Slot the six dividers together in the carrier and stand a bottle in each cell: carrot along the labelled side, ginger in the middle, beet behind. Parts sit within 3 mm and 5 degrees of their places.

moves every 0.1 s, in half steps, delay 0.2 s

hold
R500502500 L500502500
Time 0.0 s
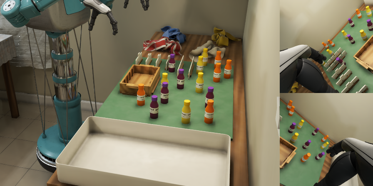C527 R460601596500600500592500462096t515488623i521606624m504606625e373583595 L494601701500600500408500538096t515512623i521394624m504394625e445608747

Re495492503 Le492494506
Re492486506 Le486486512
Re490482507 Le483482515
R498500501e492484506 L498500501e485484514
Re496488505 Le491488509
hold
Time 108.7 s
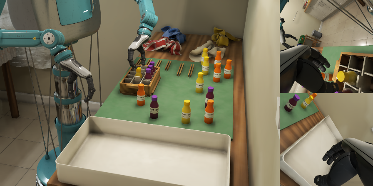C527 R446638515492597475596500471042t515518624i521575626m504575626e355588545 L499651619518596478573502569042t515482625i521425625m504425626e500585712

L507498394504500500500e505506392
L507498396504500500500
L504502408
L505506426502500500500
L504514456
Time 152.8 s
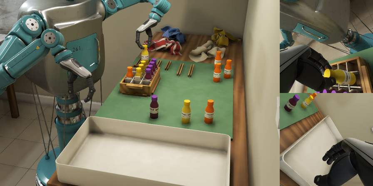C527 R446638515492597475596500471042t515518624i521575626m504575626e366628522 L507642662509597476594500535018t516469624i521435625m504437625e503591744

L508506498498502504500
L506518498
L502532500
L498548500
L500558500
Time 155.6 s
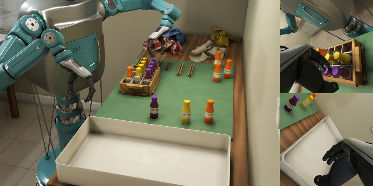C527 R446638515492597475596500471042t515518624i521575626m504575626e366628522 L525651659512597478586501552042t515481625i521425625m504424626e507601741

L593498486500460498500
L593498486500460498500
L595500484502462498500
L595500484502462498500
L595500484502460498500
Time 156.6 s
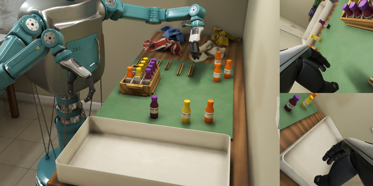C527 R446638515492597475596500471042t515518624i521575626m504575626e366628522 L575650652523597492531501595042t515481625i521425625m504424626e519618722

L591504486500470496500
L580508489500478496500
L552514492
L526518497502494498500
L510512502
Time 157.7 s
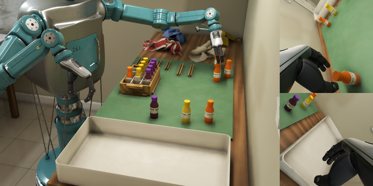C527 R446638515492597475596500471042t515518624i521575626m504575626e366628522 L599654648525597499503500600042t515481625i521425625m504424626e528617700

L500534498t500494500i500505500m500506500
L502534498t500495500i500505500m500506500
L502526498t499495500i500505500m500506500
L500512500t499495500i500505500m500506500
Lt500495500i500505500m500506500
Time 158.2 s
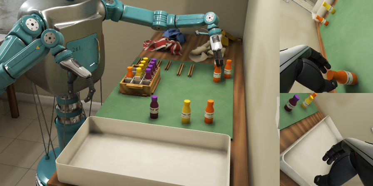C527 R446638515492597475596500471042t515518624i521575626m504575626e366628522 L600660648526597499504500600028t516475625i521431625m504432626e527620700

L500500500t500495500i500505500m500506500
Lt500498499i500501499m500501499
Lt501493498i500503499m500502499
Lt501488496i499506498m500503498
Lt501485496i499509498m501505498
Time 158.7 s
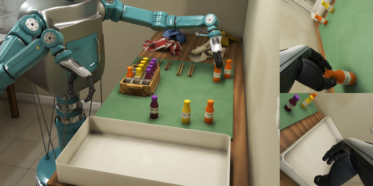C527 R446638515492597475596500471042t515518624i521575626m504575626e366628522 L600661648526597499504500600019t515471625i521435625m504438626e527620700

L500494500t501487496
L500484500t501487496i500509497e502488508
L494464500500504498500
L486444501500510498500
L466430499500518500500
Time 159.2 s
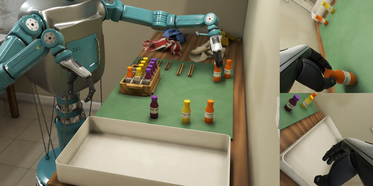C527 R446638515492597475596500471042t515518624i521575626m504575626e366628522 L600659648526597499504500600018t515469624i521436625m504438626e527620700

L444428498500526502500
L424438497500532502500
L412452498500536500500
L406466496500538500500
L402476496500540502500
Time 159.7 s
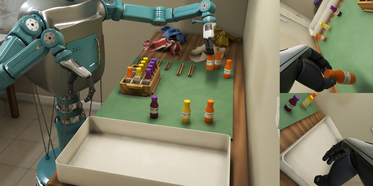C527 R446638515492597475596500471042t515518624i521575626m504575626e366628522 L586642647526596494525500597017t515469624i522436625m505438626e526615707

L402480496500540502500
L400484496500538502500
L400486496500538502500
L400486496500538504500e487492527
L400486496500540504500
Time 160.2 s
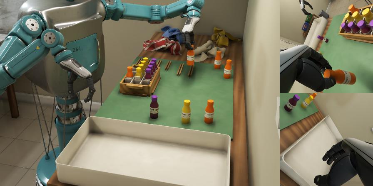C527 R446638515492597475596500471042t515518624i521575626m504575626e366628522 L560637646523596486557499582017t515469624i522436625m505438626e522615718

L400486496500540502500
L400488496500538502500
L402486494500538502500
L402486494500540502500
L400486494500540502500
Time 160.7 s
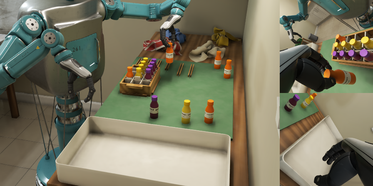C527 R446638515492597475596500471042t515518624i521575626m504575626e366628522 L534633645516596479581499558017t515469624i522436625m505438626e520614723

L400486494500538502500
L400484494500538502500
L400488494500536502500
L400498494500534502500e513508469
L412512496500528502500
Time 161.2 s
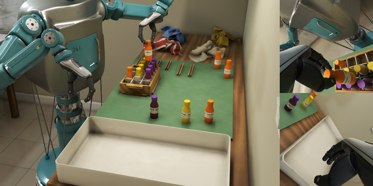C527 R446638515492597475596500471042t515518624i521575626m504575626e366628522 L508629643509596475596498527017t515469624i522436625m505438626e521615720

L434532497500518502500
L462550498500510502500
L484564499
L496558500
L500542500
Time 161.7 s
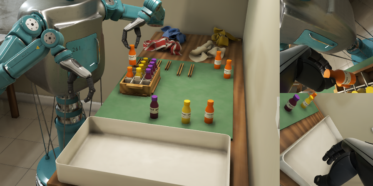C527 R446638515492597475596500471042t515518624i521575626m504575626e366628522 L490637642504597475600499510017t515469624i522436625m505438626e522619715

L500524500
hold
hold
hold
L504502498498500504500
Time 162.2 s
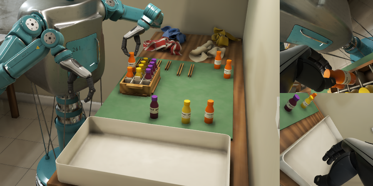C527 R446638515492597475596500471042t515518624i521575626m504575626e366628522 L490645643503597475600499509017t515469624i522436625m505438626e520623718

L506508494498500506500
L504518496
L502530498
L500542500
L500550500
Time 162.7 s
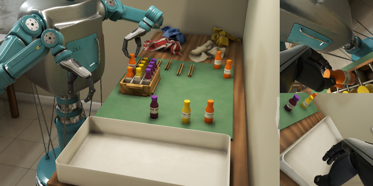C527 R446638515492597475596500471042t515518624i521575626m504575626e366628522 L491649642501597474600502509017t515469624i522436625m505438626e519624719

L500544500
L500534500t502487497m500506498
L498522500
L500512502
L500504502
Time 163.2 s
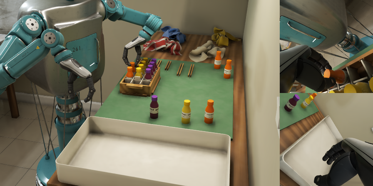C527 R446638515492597475596500471042t515518624i521575626m504575626e366628522 L491658642501597474600502509017t515470624i522436625m504438626e516627721

L500502500
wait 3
Lt500493498i499504499m500502499
Lt500499500i500501500m500501500
Lt500501500i500499500m500499500
Lt500502500i500498500m500498500
Lt500502500i500498500m500498500
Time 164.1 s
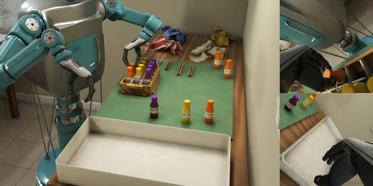C527 R446638515492597475596500471042t515518624i521575626m504575626e366628522 L490659642501597474600502509019t515471625i522435625m504438626e516627721

L500500500t500503500i500497500m500497500
L500490500t500508500i500492500m500491500
L502478500t500509500i500490500m500489500
L508466502500498500500i500493500
L520460503500496500500i500498500
L548470506498488498500
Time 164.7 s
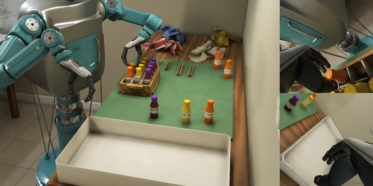C527 R446638515492597475596500471042t515518624i521575626m504575626e366628522 L491656642501596474600502510038t515480625i522425625m504427626e516627721

L577484511498480498500
L593494514498472496500
L597498514498466494500
L599500514496462492500
L597500514496462492500
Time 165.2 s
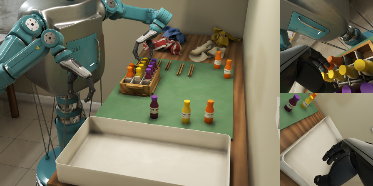C527 R446638515492597475596500471042t515518624i521575626m504575626e366628522 L511651644509596473596500530042t515481625i522425625m504425626e515619728

L595500514496462494500
L593500512496462494500
L595500512496462492500
L595500512498460492500e498484508
L595500512498460492500e502490502
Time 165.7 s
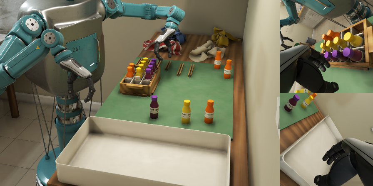C527 R446638515492597475596500471042t515518624i521575626m504575626e366628522 L537651648523594475580497561042t515482625i522425625m504425626e513614733

L595500512496462492500
L593500512496462494500
L593500512496462494500
L595498510496462492500
L595498510496462492500
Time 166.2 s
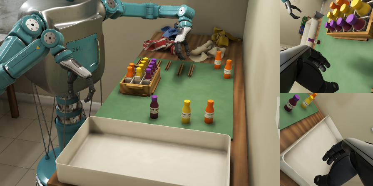C527 R446638515492597475596500471042t515518624i521575626m504575626e366628522 L559651651534592481556496583042t515482625i522425625m504425626e514614732

L595500510496460492500
L595500510496460492500
L595500510498462492500
L597500510498462494500
L601500510496462494500
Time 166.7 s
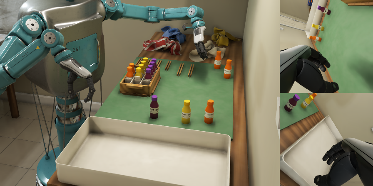C527 R446638515492597475596500471042t515518624i521575626m504575626e366628522 L585650655544589492524497597042t515482625i522425625m504425626e518618725

L601500510496464492500
L595504510498472492500
L580508509500480494500
L552514504
L524518501500496498500
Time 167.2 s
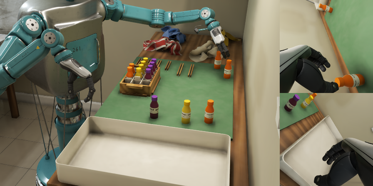C527 R446638515492597475596500471042t515518624i521575626m504575626e366628522 L611651658549587503494500600042t515482625i522425625m504425626e524619711

L508512500
hold
hold
hold
hold
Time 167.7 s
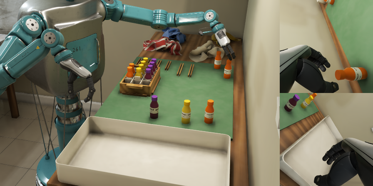C527 R446638515492597475596500471042t515518624i521575626m504575626e366628522 L616654659550587504491500600042t515482625i522425625m504425626e526619704

L498518502t500493500i500505500m500506500
L498534502500498500500
L498540500t500493499i500505500m500506499
L500532500t500494499i500505500m500506499
L500520500t500495500i500505500m500506500
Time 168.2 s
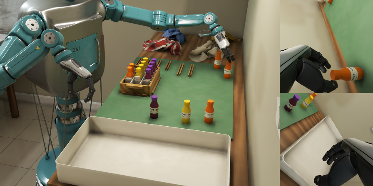C527 R446638515492597475596500471042t515518624i521575626m504575626e366628522 L616658659550587505490500600032t515476625i522429625m504430626e526621704

Lt500497500i500505500
Lt500497500i500505500m500505500
Lt500501500i500505500m500506500
Lt500499500i499501500m500501500
Lt500493498i499502499m500501499
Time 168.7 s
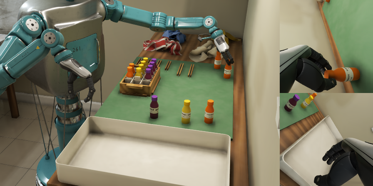C527 R446638515492597475596500471042t515518624i521575626m504575626e366628522 L616662659550587505490500600021t515472625i522436626m504437626e525622704

Lt501487496i499504498m500501498
L500498500t501485496i500507497m500503498
L498490500t501488497i500508498m500504498
L492478500500502500500i500509497m500505498
L472468499500506500500
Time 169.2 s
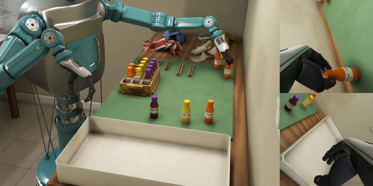C527 R446638515492597475596500471042t515518624i521575626m504575626e366628522 L615661659550587505490500600018t516470624i521436625m504437625e525622704

L446464498500514500500i499509498e481492561
L420466499500522500500
L404468498500530500500
L400472496500536502500
L402472498500540502500
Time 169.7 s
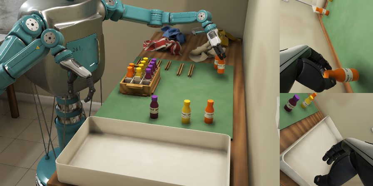C527 R446638515492597475596500471042t515518624i521575626m504575626e366628522 L602653659550586499502500600018t515470624i521436625m504438625e522621715

L404472498500540502500
L404472498498540502500
L404472498498540502500
L406472498500540502500
L406472498500538502500
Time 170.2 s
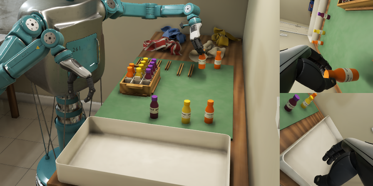C527 R446638515492597475596500471042t515518624i521575626m504575626e366628522 L577646657547587482536499593018t515470624i521436626m504438625e514614732

L406472498498538502500
L406472498498540500500t500488497m501504499
L406472498500540500500
L406470498500540502500
L406472498500540502500e481462513
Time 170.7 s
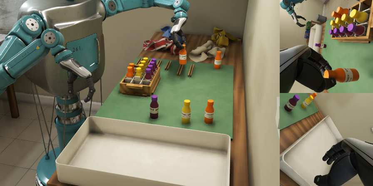C527 R446638515492597475596500471042t515518624i521575626m504575626e366628522 L551639656538587468566499575018t515470624i521437626m504437625e507599741

L408472496498540502500e482472511
L408472496498540502500e486474507
L408472496500538500500e488484507
L408470496498538500500e492494504
R500500500 L406472498498540502500e498500500
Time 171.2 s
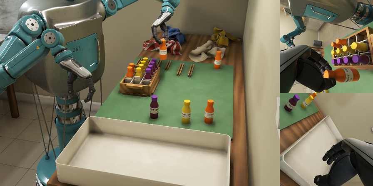C527 R446638515492597475596500471042t515518624i521575626m504575626e366628522 L526632655524587457588500548018t515470624i521437625m504437625e502587745

L406476496500540502500
L406486494500534500500
L412502496500526500500
L434526497498518502500
L460550498498512502500
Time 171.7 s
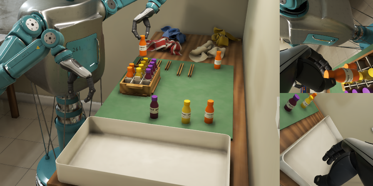C527 R446638515492597475596500471042t515518624i521575626m504575626e366628522 L501627654509587451598499517018t515470624i521437625m504437625e501587745

L484566499500506502500
L496568500
L498554502500502500500
L498534502
L500516500
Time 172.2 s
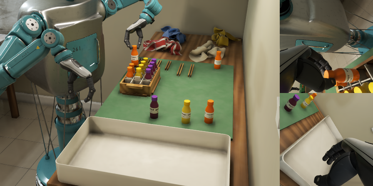C527 R446638515492597475596500471042t515518624i521575626m504575626e366628522 L493641653505587451600500510018t515470624i521437625m504437625e502589745

hold
hold
hold
L502504500504500504500
L504510500508498506500
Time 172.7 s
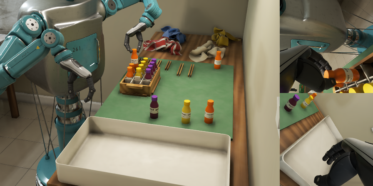C527 R446638515492597475596500471042t515518624i521575626m504575626e366628522 L493644653505587450600500509018t515470624i521437625m504437625e503590744

L504520500
L500530500502500502500
L498544500
L500550500
L500544502
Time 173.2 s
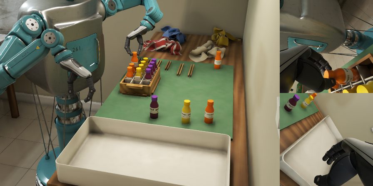C527 R446638515492597475596500471042t515518624i521575626m504575626e366628522 L493650653502589454599503510018t515470624i521437625m504437625e505594743

L500534502
L500522500
L500514500
L500506500
hold
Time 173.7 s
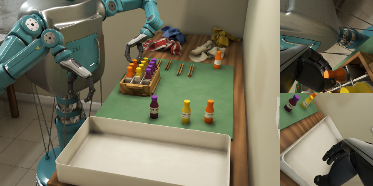C527 R446638515492597475596500471042t515518624i521575626m504575626e366628522 L493659654502589454599503510018t515470624i521437625m504437625e506599742

hold
Lt501494499i500504499m500502500
Lt499500500i500501500m500501500
Lt500501500i500499500m500499500
Lt500501500i500498500m500498500
Lt500502500i500497500m500497500
Lt500502500i500497500m500497500
L500490500t500508500i500492500m500491500
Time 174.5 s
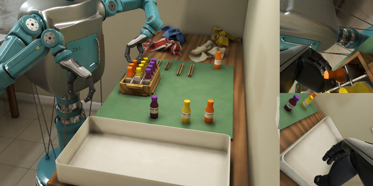C527 R446638515492597475596500471042t515518624i521575626m504575626e366628522 L493660654502589454599503510022t514472625i521435626m504436626e506599742

L500478500500498500500t501508500i500491500m500490500
L506466502
L518460505500496500500
L545468514500490500500
L569482523500482500500t500501500
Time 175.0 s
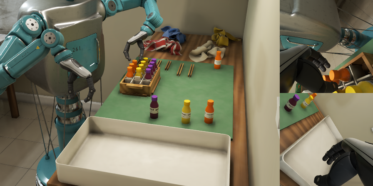C527 R446638515492597475596500471042t515518624i521575626m504575626e366628522 L495653654503589454599503511041t515481624i521425626m504424626e505595743

L583494528500472498500
L589498530500466498500
L591500530500462498500
L589500530500462498500
L587500530500462498500
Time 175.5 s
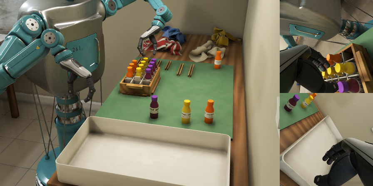C527 R446638515492597475596500471042t515518624i521575626m504575626e366628522 L516651661515589456593502536042t515482624i521424626m504424626e500584745

L587500528500460498500
L587500528500460498500
L587500528500462498500e502496498
L587498526500462498500
L587498526502460496500
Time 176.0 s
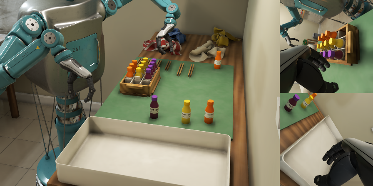C527 R446638515492597475596500471042t515518624i521575626m504575626e366628522 L538651668529588463577502564042t515482624i521424626m504424626e498583746

L587500528500460496500
L587500528500462498500
L587500526500462498500
L587498526500460498500
L589498526500460498500
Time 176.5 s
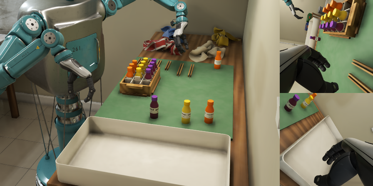C527 R446638515492597475596500471042t515518624i521575626m504575626e366628522 L562650676541588475550501586042t515482624i521424626m504424626e501585745

L589500526500462498500
L589500526502462498500
L589500526502462496500
L593498528500462496500
L597498530500464496500
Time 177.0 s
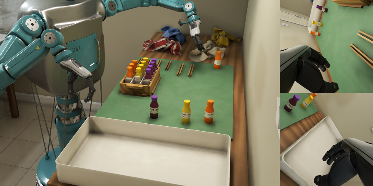C527 R446638515492597475596500471042t515518624i521575626m504575626e366628522 L585650684548587492517500598042t515482624i521424626m504424626e506597742

L591504526500470498500
L577508521502480498500
L549514512502490498500
L522518505502496498500
L506512502
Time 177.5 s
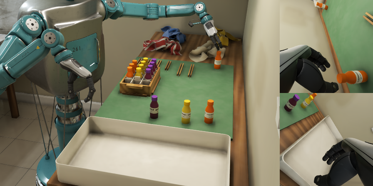C527 R446638515492597475596500471042t515518624i521575626m504575626e366628522 L608651691550587503492501600042t515482624i521424626m504424626e515615730

hold
hold
hold
hold
L500516502500498500500t500495500i500506500m500506500
L500534502
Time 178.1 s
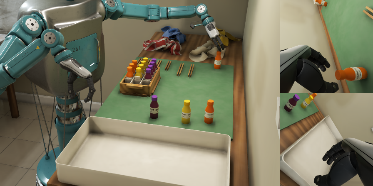C527 R446638515492597475596500471042t515518624i521575626m504575626e366628522 L609653692550586504491500600042t515482624i521424626m504424626e517616727

L500540500t500495500i500506500m500506500
L502534500t500495500i500507500m500506500
L500520500500500502500t500496500i500506500m500506500
Lt500495500i500507500m500506500
L500500500t500495500i500507500m500506500
